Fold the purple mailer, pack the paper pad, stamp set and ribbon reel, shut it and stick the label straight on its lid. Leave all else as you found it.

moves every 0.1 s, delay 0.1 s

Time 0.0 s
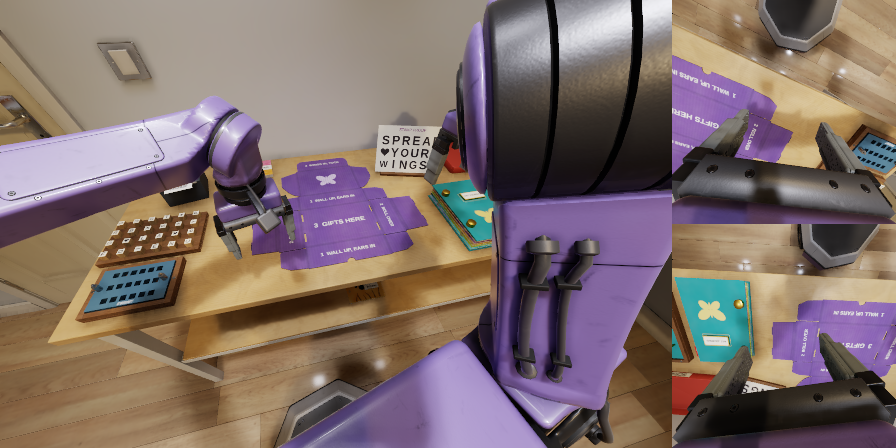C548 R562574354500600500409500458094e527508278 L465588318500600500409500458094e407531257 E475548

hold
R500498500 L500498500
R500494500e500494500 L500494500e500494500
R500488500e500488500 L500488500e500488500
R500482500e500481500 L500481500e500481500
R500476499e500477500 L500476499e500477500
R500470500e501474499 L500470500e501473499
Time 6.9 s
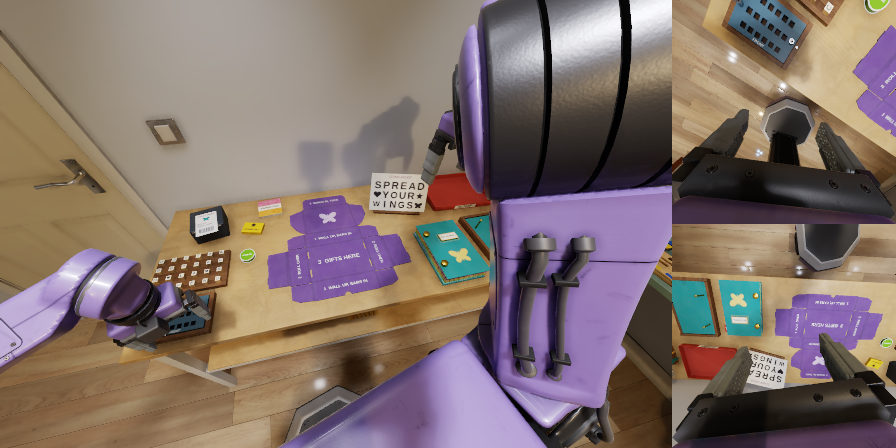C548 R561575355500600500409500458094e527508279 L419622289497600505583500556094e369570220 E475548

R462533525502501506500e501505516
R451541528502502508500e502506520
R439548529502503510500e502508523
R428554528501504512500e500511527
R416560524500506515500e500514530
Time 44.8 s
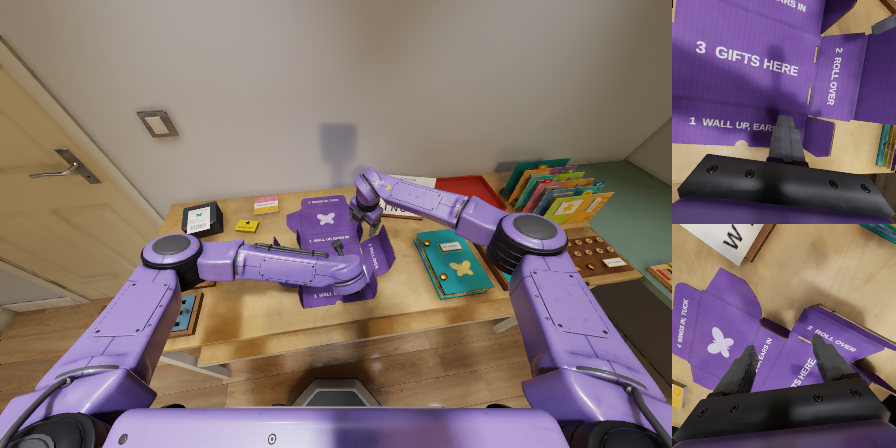C550 R523650374502598517564512424076e579580305 L515661327513590541598481511000e426592306 E500550

R499529516505540500500 L537505463516496511500
R501534508504531500500 L534510476514497510500
R502533502502518499500 L525512493509498507500
R502525499 L514511504
R500514499501502500500 L504507508
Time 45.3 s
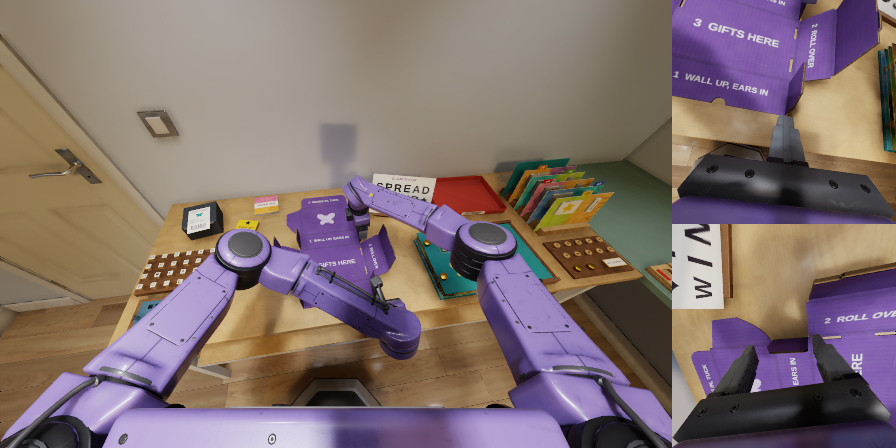C550 R523661381512597519517517403076e566588307 L529663313498580560599493513000e458589304 E500550

R499506499 L500504505
hold
R500500499500500500500
hold
hold
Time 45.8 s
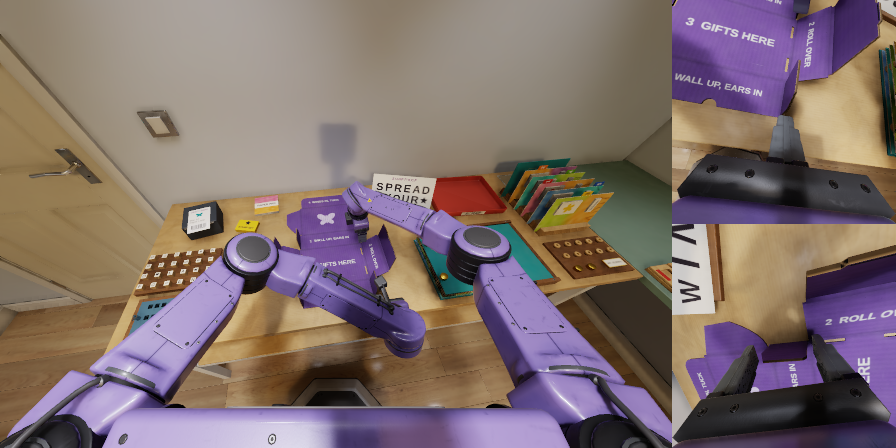C550 R523665381513597519513518402076e566589306 L532665315496579561599495513000e460591304 E500550

hold
R500500500
R500500499 L500499499
R500499499
L500499499
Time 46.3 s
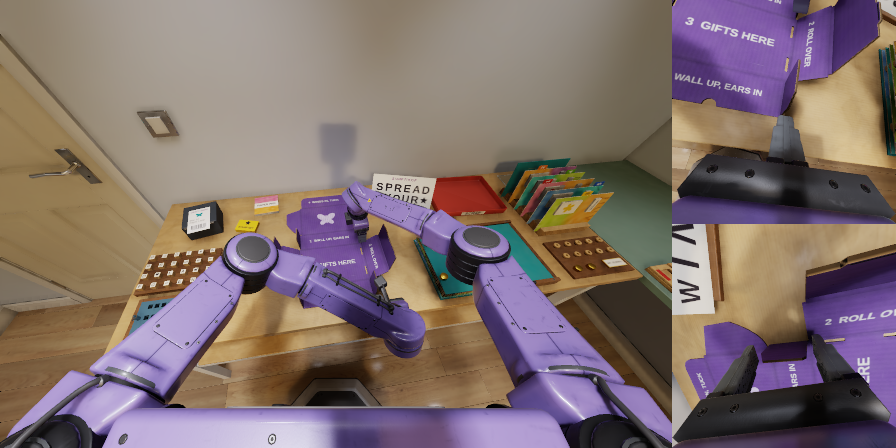C550 R523666381513597519513518402076e565589306 L532665315496579561599495513000e459591304 E500550

R500499499
hold
hold
hold
R500500496 L499500505
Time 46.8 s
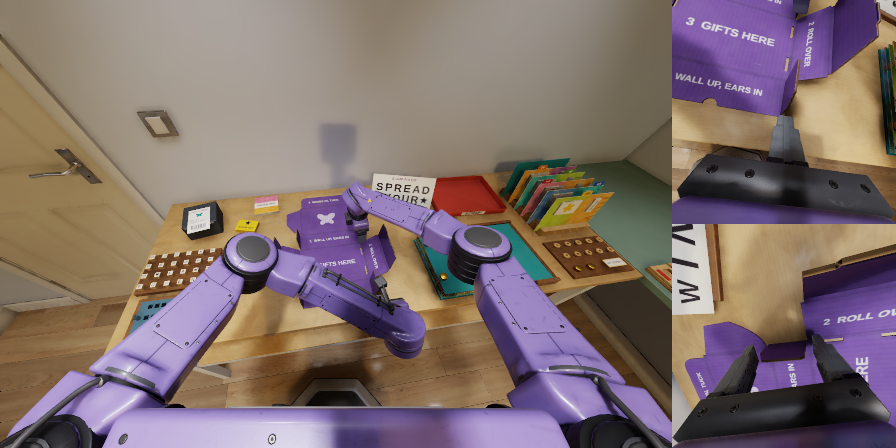C550 R523665380513597519513518402076e566589306 L532665315496579561599495513000e459591304 E500550

R500499491 L498499511
R501494487e516499499 L497494516
R502489485 L498489517501500500500
R502485482497500500500 L498485520505500501500
R503484479495500501500 L496485525510499502500
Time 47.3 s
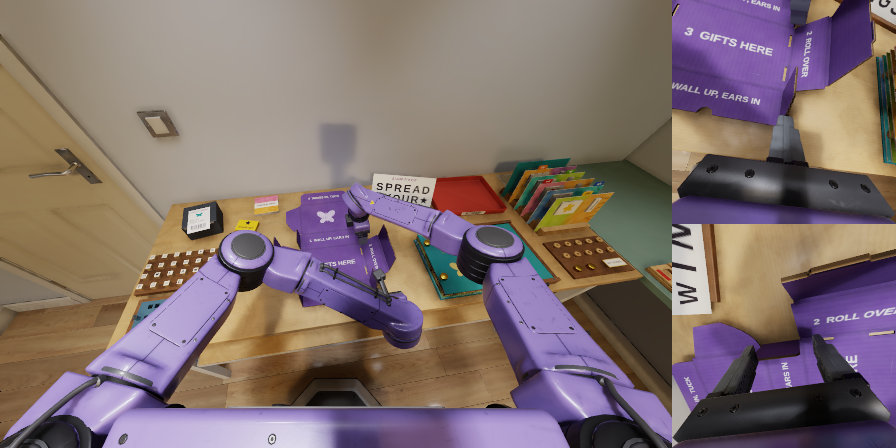C550 R523663377513597520513518403077e571589306 L531663319496579561599495513000e458590305 E500550

R503485476492500502500 L493486531515499502500
R504489475490499503500 L492489532518499502500
R503494481492499503500 L494493524513499502500
R501499489
hold
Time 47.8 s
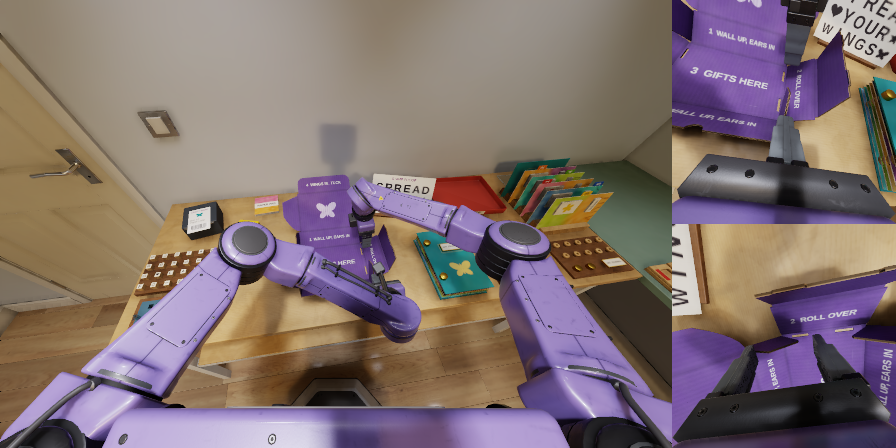C550 R524656369509599512514511402077e578585306 L529657329494566575599495513000e459584306 E500550

hold
L498503506501500500500
hold
hold
R500502498495500501473 L497500513507499501500
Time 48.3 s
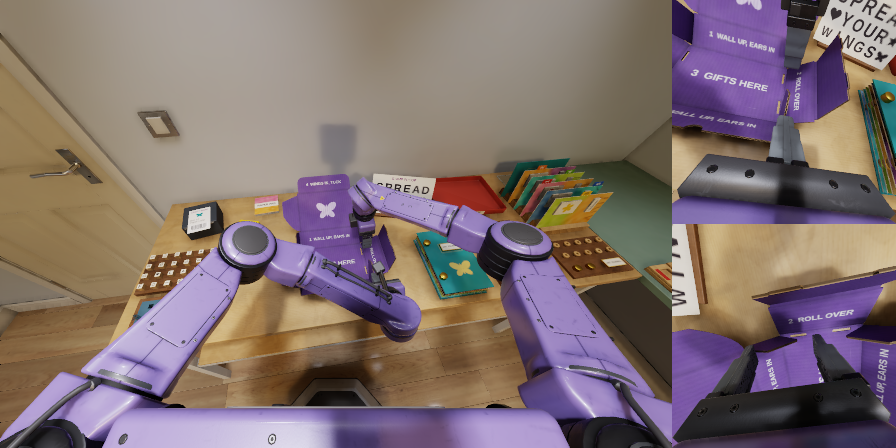C550 R524656369509599512514511401077e579585306 L529657330494565576599494513000e460584306 E500550

R500500497493500502500 L495497521512499502500
R501500492493500504500 L494497528512499502500
R502504487495500504500 L494500530
R503506484497500504500 L494504529
R503508482498500504500 L494507525
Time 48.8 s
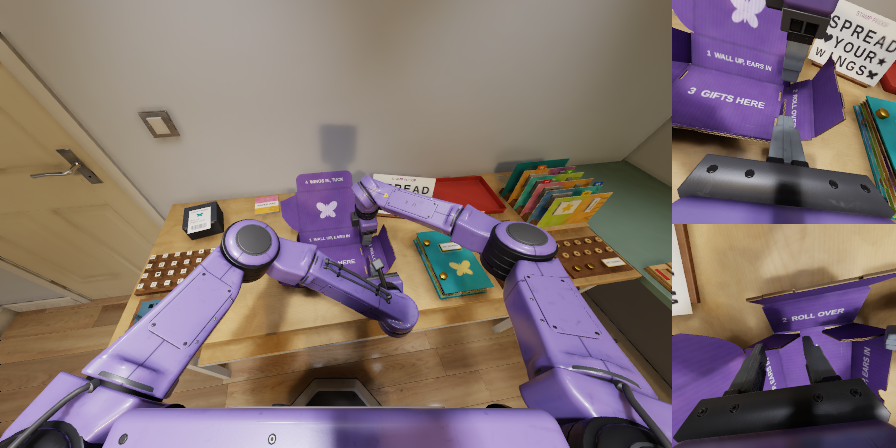C550 R525655366505600507513506401051e580585306 L528654337493555583599494513000e461583306 E500550

R503510480499500504500 L496508516
R503512479499500504500 L498508509
R504515480 L499506503
R504516483499500502500 L499505501
R503514489 L499504500
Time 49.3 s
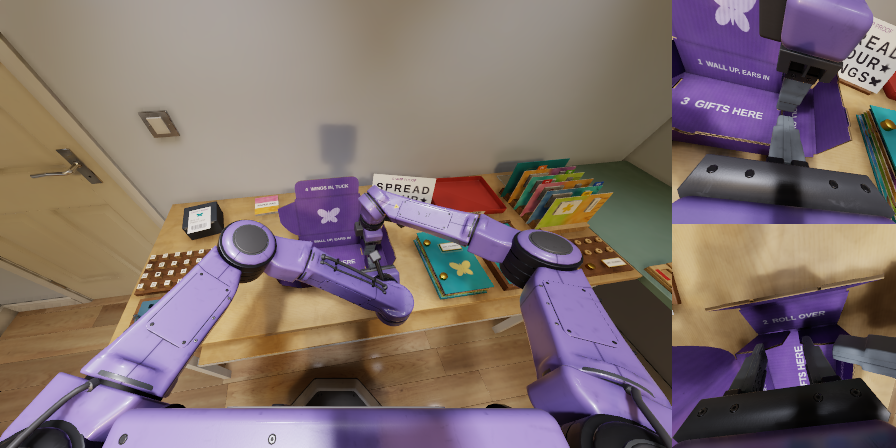C550 R526657358499600508513508401050e589586302 L528655342492555583599494513000e459583306 E500550

hold
R501509497
R501509497
hold
R501509497498499499494 L499504500
L498501498
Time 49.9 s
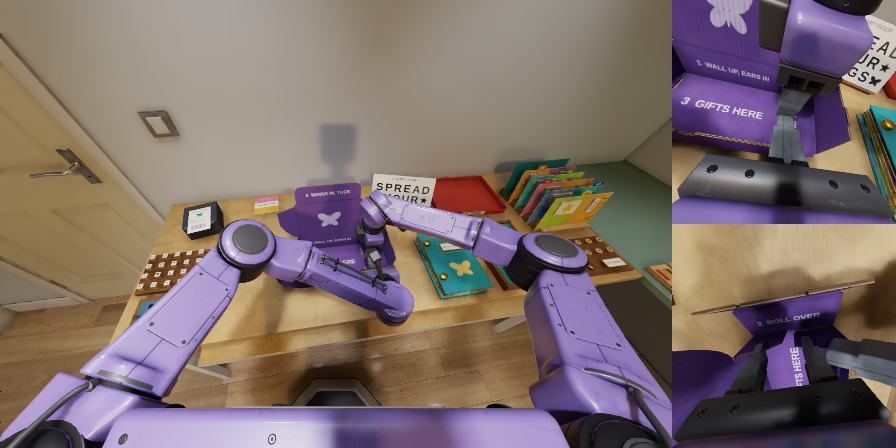C550 R526658356498600509513509401049e592587300 L528654342492555583599494513000e459583306 E500550

L496495496
R501507499 L486483491496500500500
L475472487493500500500
L460474490489500500500
L449483496485500500500
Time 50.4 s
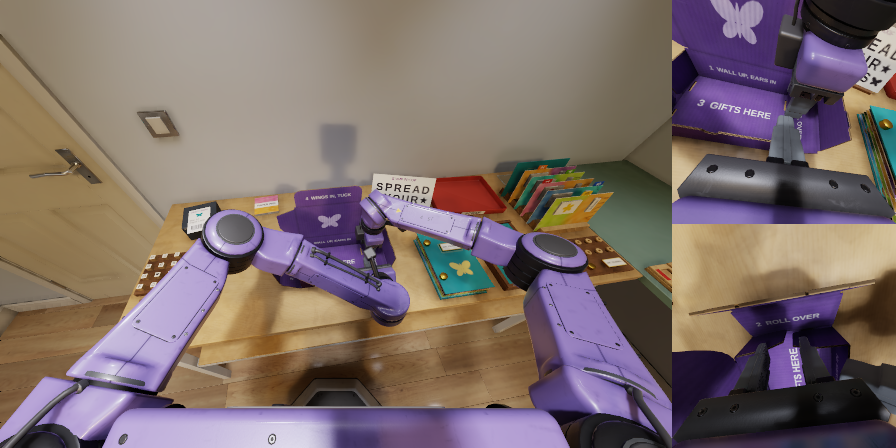C550 R526658356499600508513508401042e591587300 L524650339492558581599495513000e455579307 E500550

L442493504482500499500
L440497507481500499500
L439499508481500499500
L439500507482500499500
L440501507482501499500
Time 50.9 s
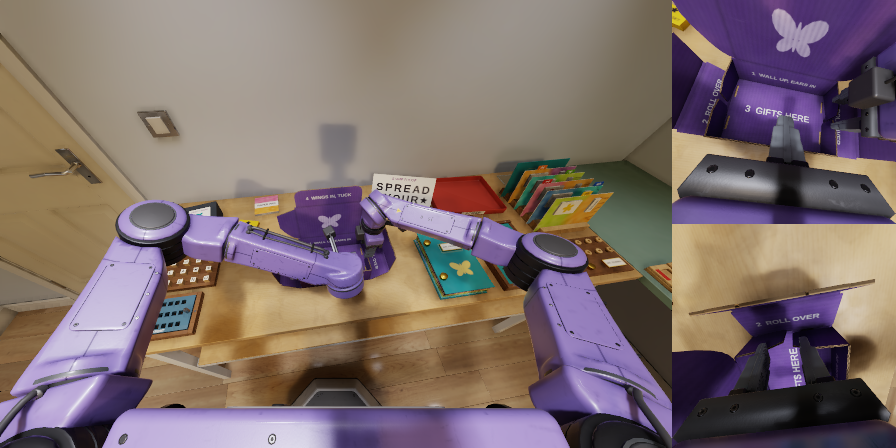C550 R526658356499600508514508401042e591587300 L497645340494578562599497513000e425574309 E500550

L441503507482501499500
L445509506482501499500
L451514505484500500500
L464517503488500500500
L476514502492500500500
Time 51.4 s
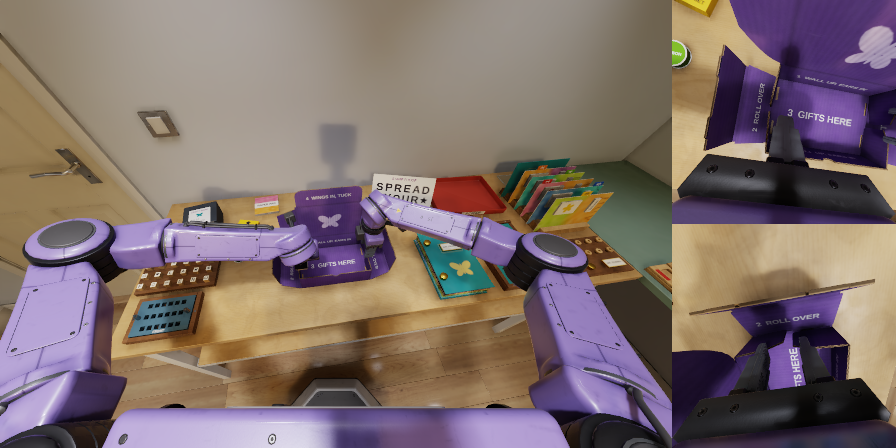C550 R526658356499600508514508401042e592587300 L474648342495591541599499513000e400574299 E500550

L488509501
hold
hold
hold
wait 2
L501501501
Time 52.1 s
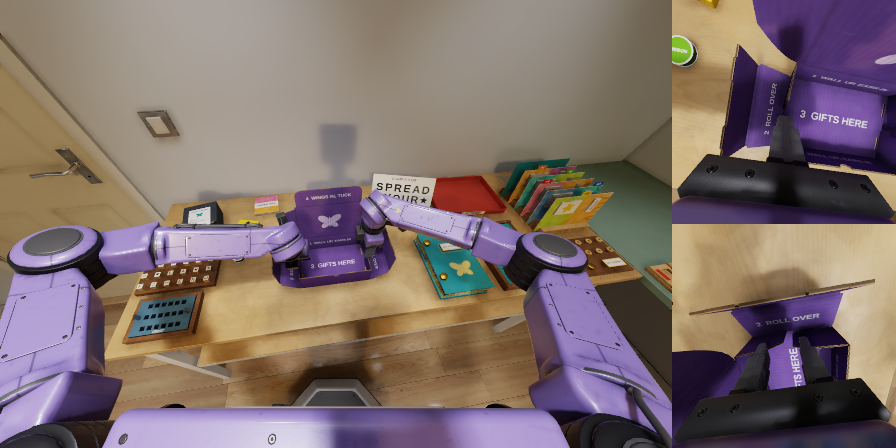C550 R526658356499600508514508401042e591587300 L469651343495593536599500513000e396575296 E500550

L501501502
L501501502499500500500
hold
hold
hold
L499519508500500500528
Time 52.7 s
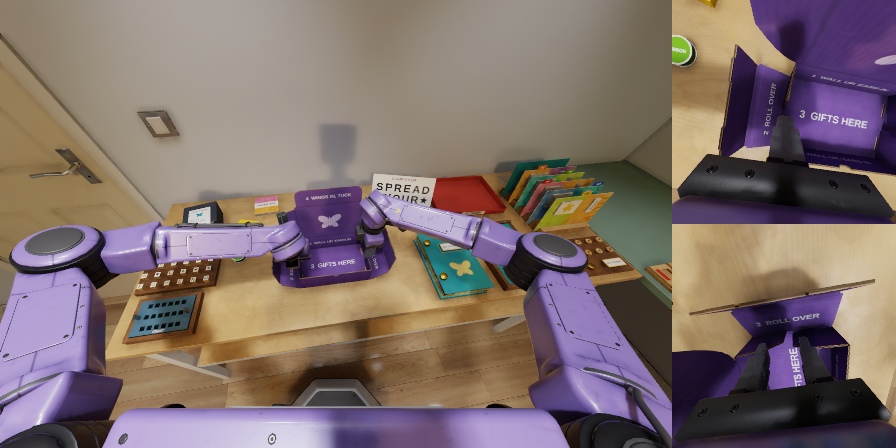C550 R526658356499600508514508401042e591587300 L469651343496593535599500513000e396575297 E500550

L498536515
L497549519
L498545518
L499531512
hold
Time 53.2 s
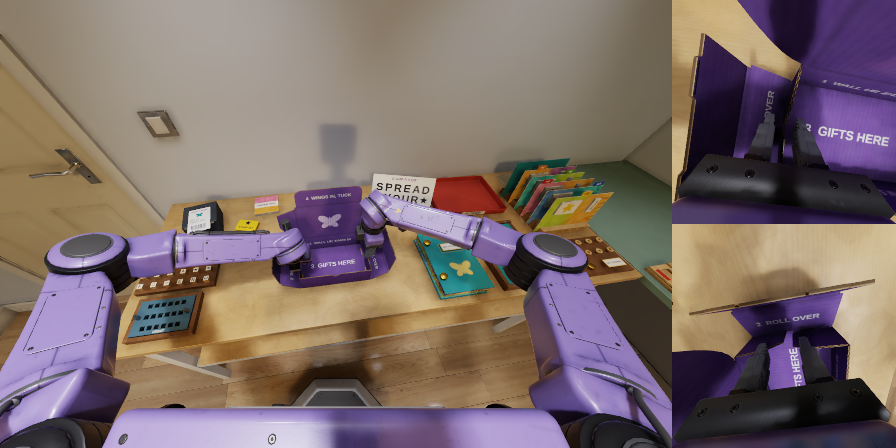C550 R526658356499600508514508401042e591587300 L468666349495594535599500513028e399582298 E500550

hold
hold
L501501501500500500472
L502501501
L503501501
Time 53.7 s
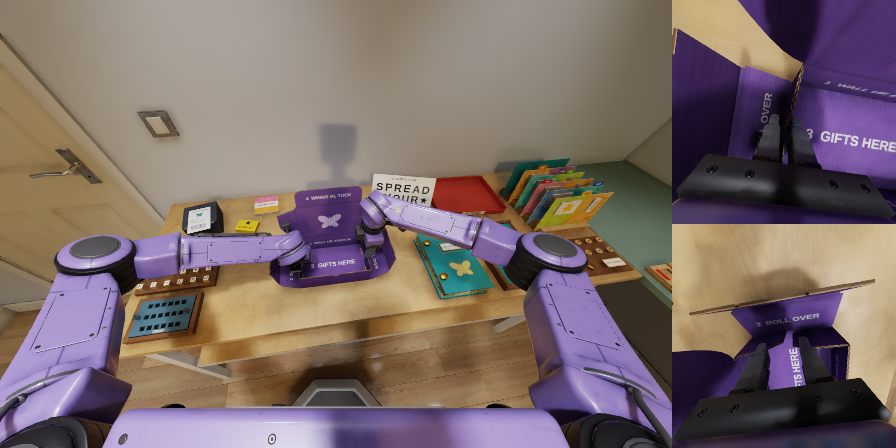C550 R526658356499600508514508401042e591587300 L469668350496593535599500513007e400584299 E500550

L503501501
hold
hold
L501501501
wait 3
R501501499499500500506 L500506501
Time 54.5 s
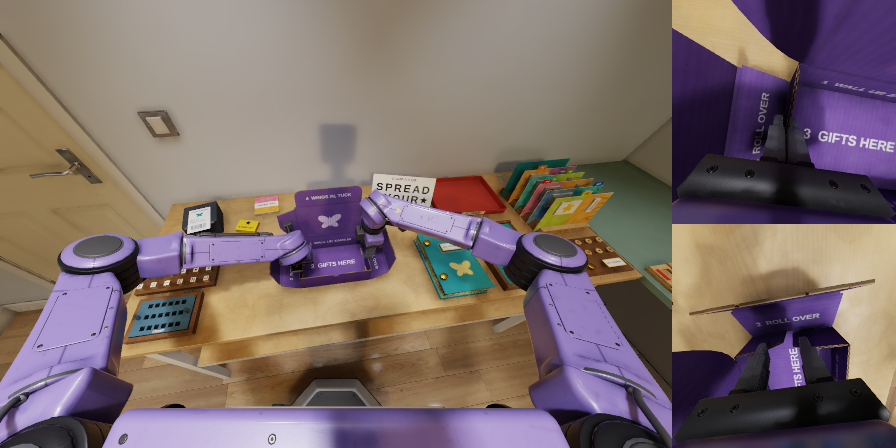C550 R526658356499600508514508401042e591587301 L469668350495593536599500513006e401584299 E500550

R501493499499499500500 L500509501
R502477499500493500500 L500510501
R503460502503484502500 L499510500
R510455504506470503500
R519461505508458504500
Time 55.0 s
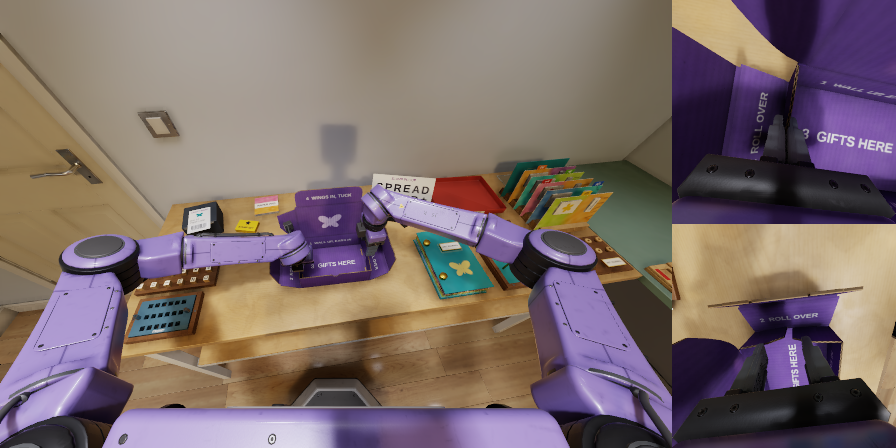C550 R526651355498600509521509403048e593583301 L470668350496593536599500512007e401584300 E500550

R530474506509449505500
R537484506510447505500
R542494506510446506500
R542499506510447506500
R540506505510448505500e525506475
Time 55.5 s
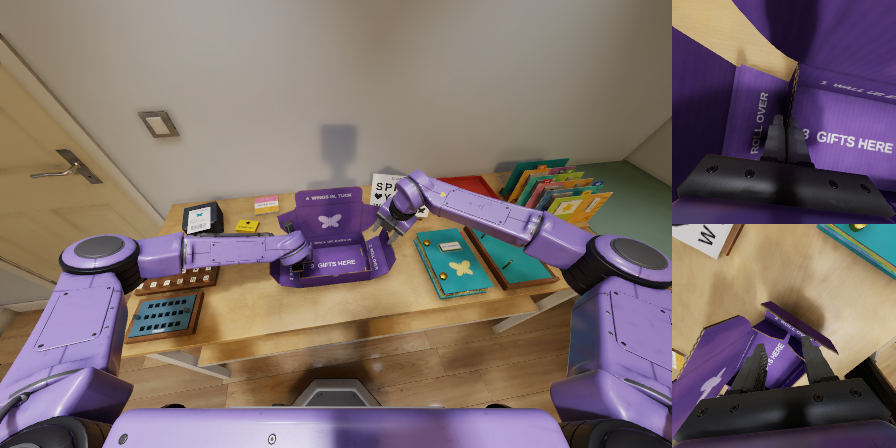C550 R539639357482597515577524441048e608578291 L470668350496593536599500512007e401584299 E500550

R537511504510451505500
R529514503508459504500
R521512503506469503500
R511509502503482501500
hold
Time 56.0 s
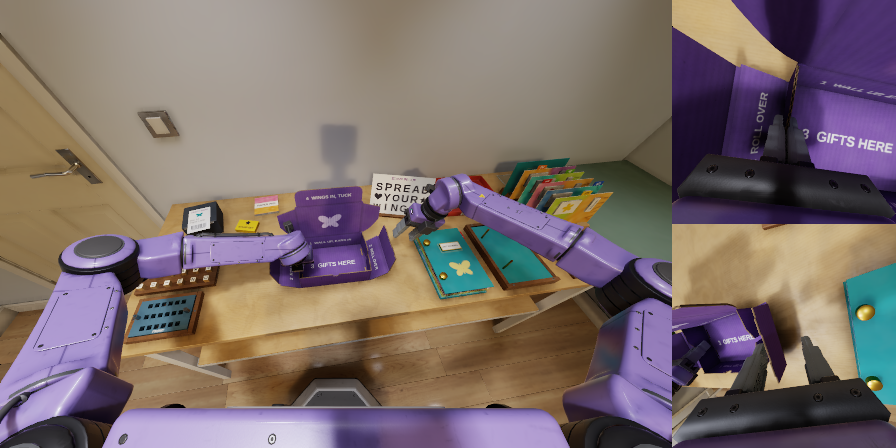C550 R554643358466593510594534505048e616580282 L470668350496593536599500512007e401584299 E500550

R500502501500498500500
hold
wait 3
R499501503
R499502503
hold
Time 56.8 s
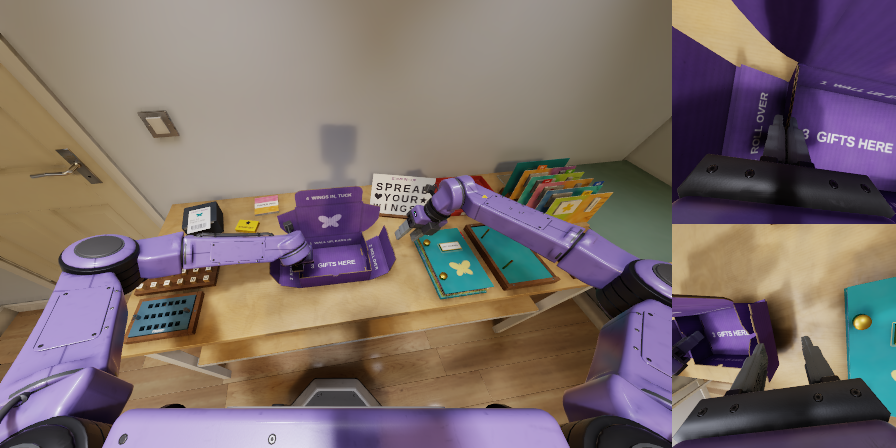C550 R555644358465593509593534512048e617580282 L470668350496593536599500512007e401584299 E500550

hold
hold
R499513500500501501500
R497525498
R494535497499501503500
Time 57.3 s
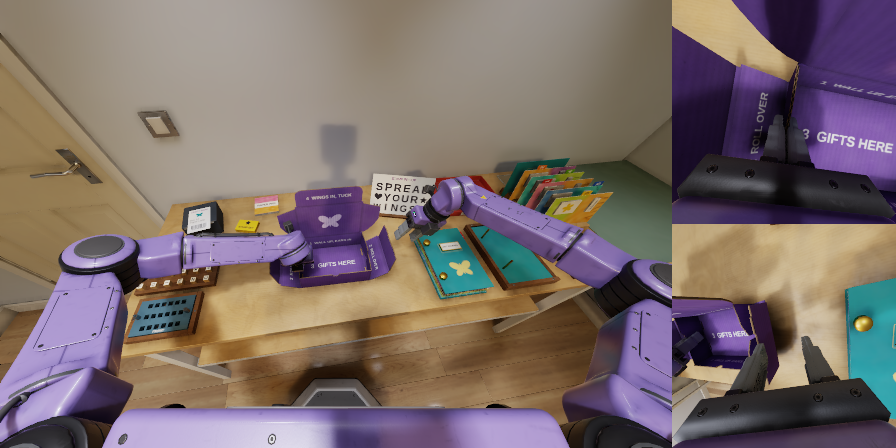C550 R555646358464593509593535512048e616580282 L470668350496593536599500512007e401584299 E500550

R488533498499501506500
R472520498501502515500
R456505496503503524500
R446497496503504531500
R444499498503505532500
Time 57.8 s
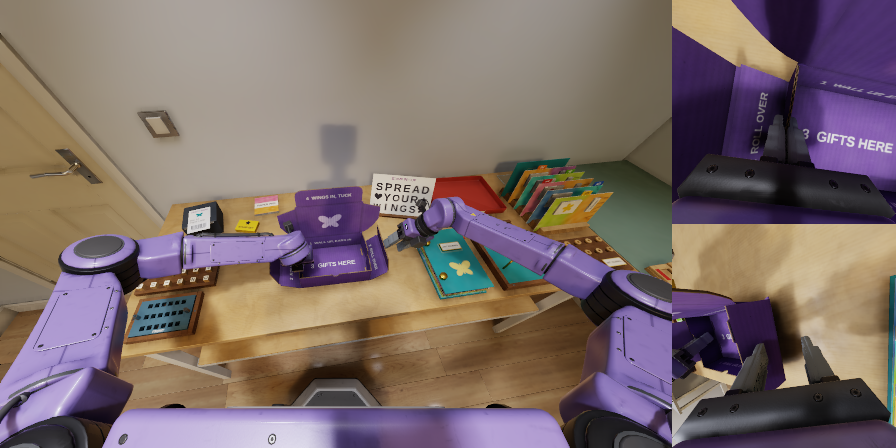C550 R544655356447584511585552510048e616587281 L470668350496593536599500512007e401584299 E500550

R445506504506507518500
R449511509511510502500e487513509
R461511514517512487500e487499515
R475509516521514480500e487489518
R486509514521511474500e484485522
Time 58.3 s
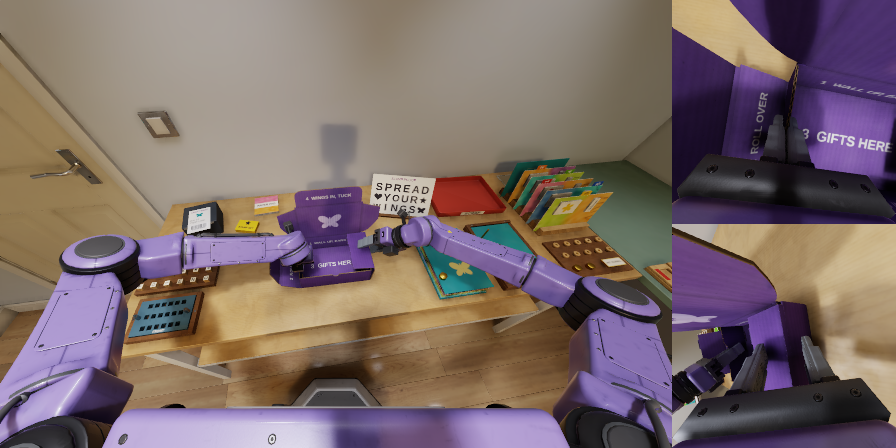C550 R524658358440574530579560509049e612595283 L470668350496593536599500512007e401585300 E500550

R491512509518507470500
R495518505513504465500
R498523504510502464500
R505522504507502466500
R512520504505501471500
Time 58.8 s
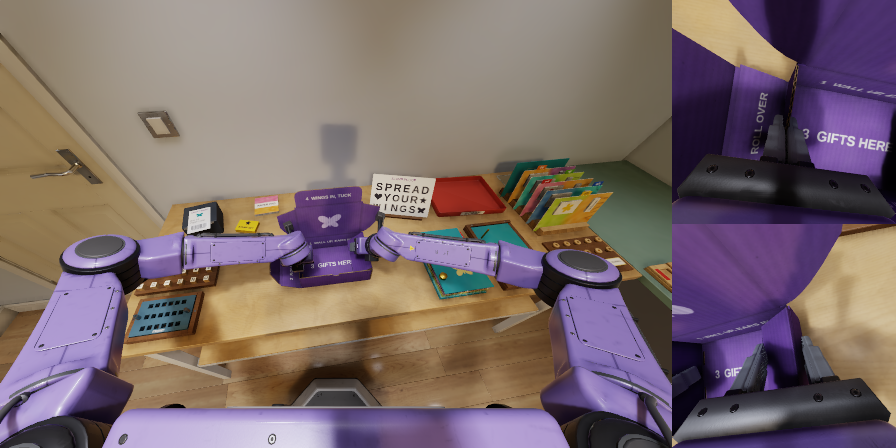C550 R520663361480583552598516512049e602590294 L470668350496593536599500512007e401585300 E500550

R514513504503501480500
hold
hold
hold
hold
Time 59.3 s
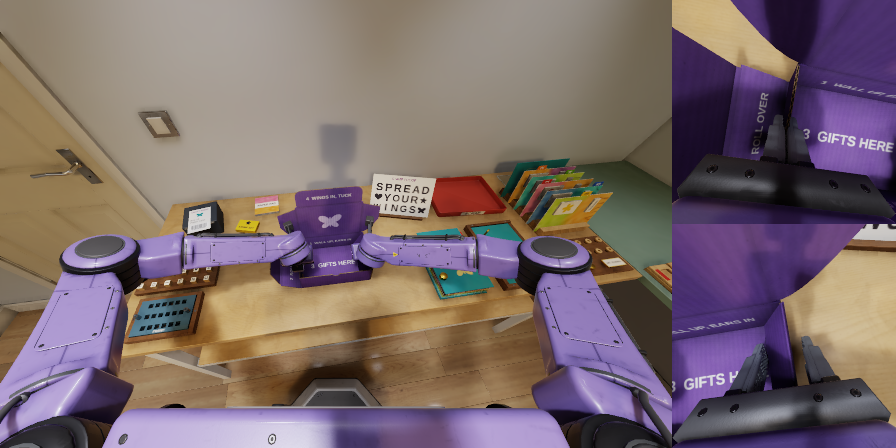C550 R524667361499583555599493512049e594588299 L470668350496593536599500512006e402585300 E500550

R504502502499501500467
R505501502
hold
R501502501500500499500
R501507501
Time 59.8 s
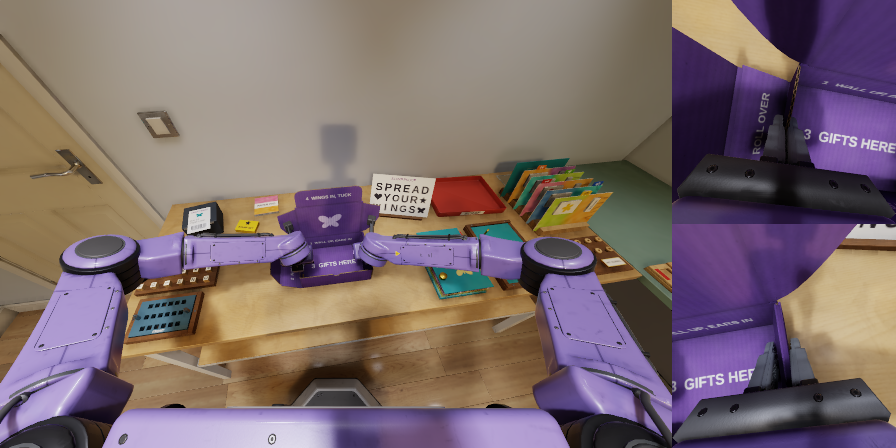C550 R524667361498584555599495512021e595587299 L469669350496593536599500512007e401585300 E500550

R500511501
R500515501500500498494
R500518501
R499518501
hold
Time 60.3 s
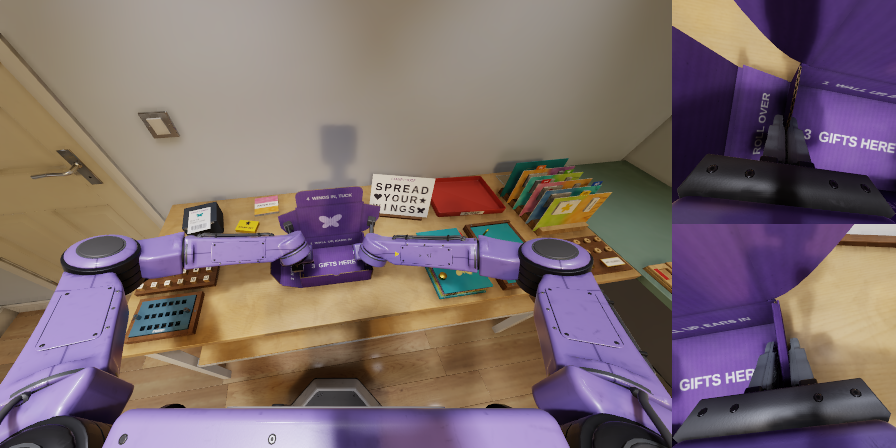C550 R525669362498584554599494512019e594588299 L469669351496593536599500513007e401585300 E500550

R499514502502500499500
hold
hold
hold
hold
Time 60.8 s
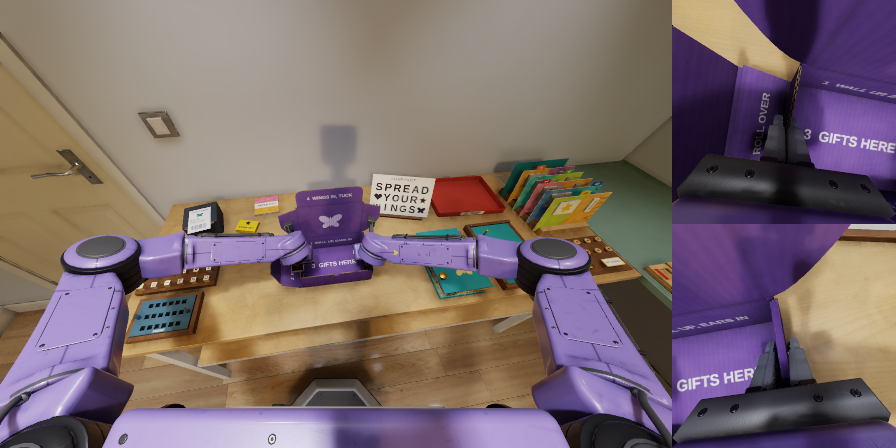C550 R525669362499585552599494511018e594588300 L469669351496593536599500513007e401585300 E500550

R498513503503499499490
hold
R500514503504499494500
R500514503505499489493
R501514504505499484493
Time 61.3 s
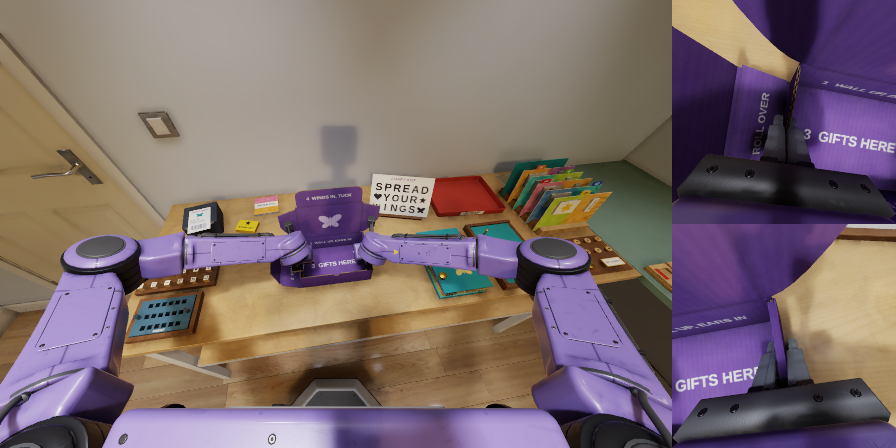C550 R525670362501585552599492511015e593588300 L469669351495593536599500513007e401585300 E500550

R502514504504500482492
R503514504504501480492
R504514504503502480491
R503514504503502483490
R502514503502502488490
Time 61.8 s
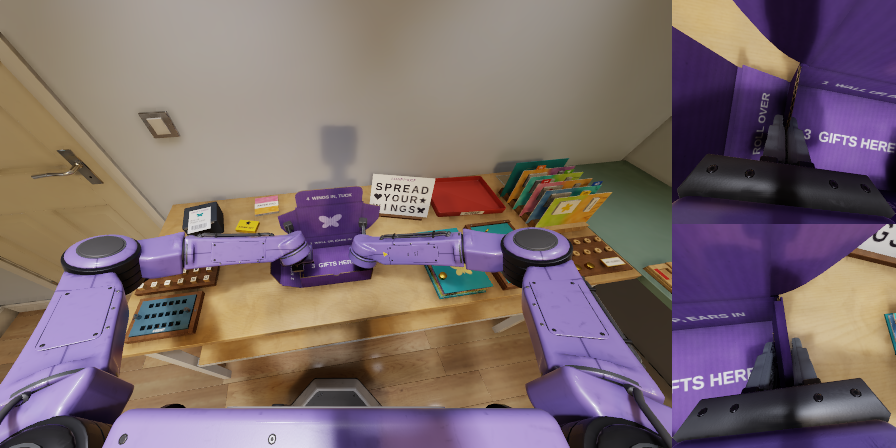C550 R527670362515583554596475513025e587586304 L469669351495593536599500513007e401585300 E500550

R502514503502502491490
R501514503502502493490
R501514503502502493490
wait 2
R498503503502502504510 L498507500499500500510
R495494502501502515503 L498505500
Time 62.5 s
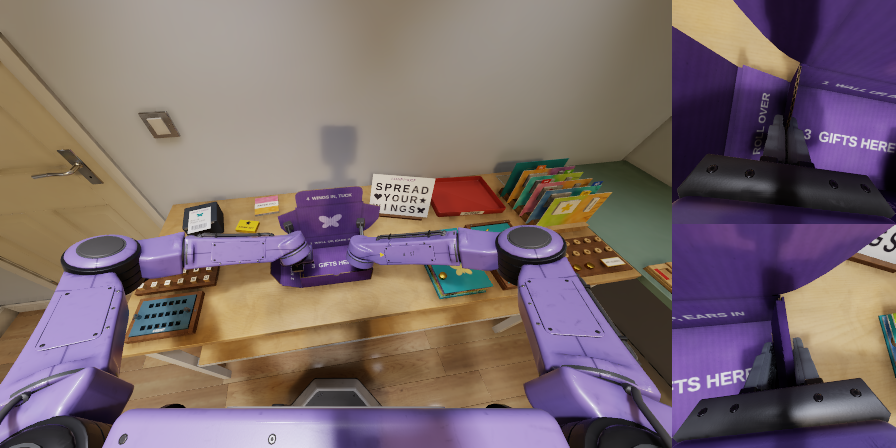C550 R527670362517582554595471513027e585585305 L469669351495593536599500513007e401585300 E500550

R492491502501501524500 L499502502
R493492502501501524500 L501492500
R496501499501500517500 L502475492
R498508499 L501457484500500499500
R498510500 L498445482498500495500e476476487
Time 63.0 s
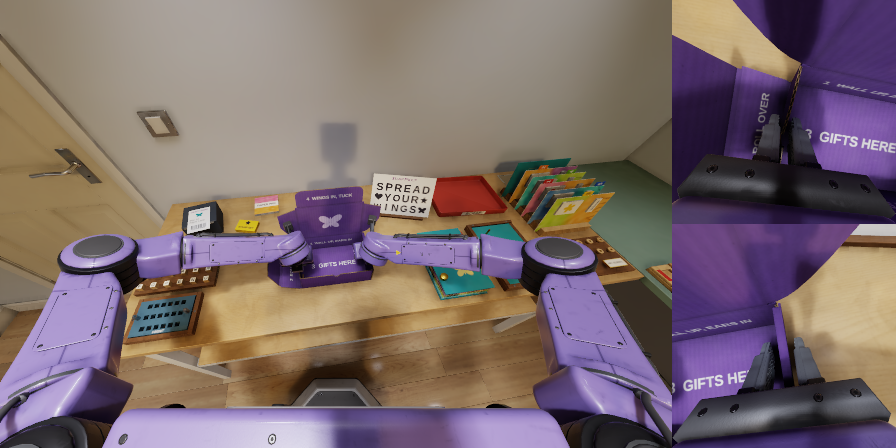C550 R525668361496584554599498511030e596588297 L469667349495593535599500513017e400583299 E500550

L491442483495501490500e468480478
R500505500 L479448489493502487500
L465457495492503485500
L452473500492502485500
L444487501492502485500
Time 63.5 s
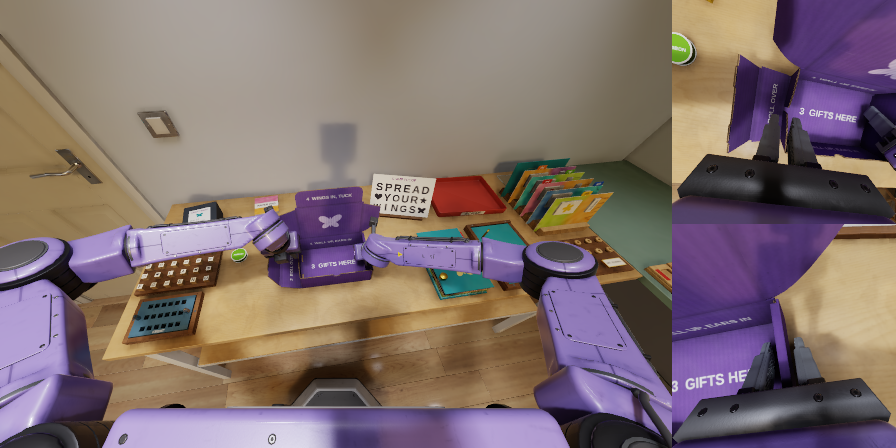C550 R524669361493584553599500512030e596589297 L464645343509595530599488511017e386575289 E500550

R500504501 L443502502492502486500
L448511501493502487500
L461514502495501489500
L474512501497501493500
L487508501498501496500
